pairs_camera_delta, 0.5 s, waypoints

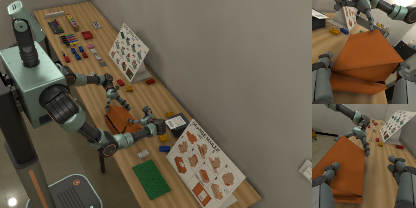R -108 62 1710, -54 -26 80, 79 -49 38, 115, tips 0 -67 146, 12 65 146, -12 65 146. L -238 33 1809, 40 82 -41, -75 3 -66, 126, tips 0 81 142, 12 -78 144, -12 -83 143. Base. Camera 2158, 6 -72 -69

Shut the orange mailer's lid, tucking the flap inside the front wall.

R: position x=-5 y=+11 z=-10 rotation rx=-0.4 ry=+2.9 rz=+2.9 thumb thumb_x=+0 thumb_y=+0 thumb_z=+0 index index_x=+0 index_y=+0 index_z=+0 middle middle_x=+0 middle_y=+0 middle_z=+0 | L: position x=-3 y=+7 z=+3 rotation rx=+2.2 ry=+1.6 rz=-3.1 thumb thumb_x=+0 thumb_y=-6 thumb_z=+3 index index_x=+0 index_y=+0 index_z=+0 middle middle_x=-2 middle_y=+5 middle_z=+3 | base forward=+0 left=+0 turn_left=+0.0
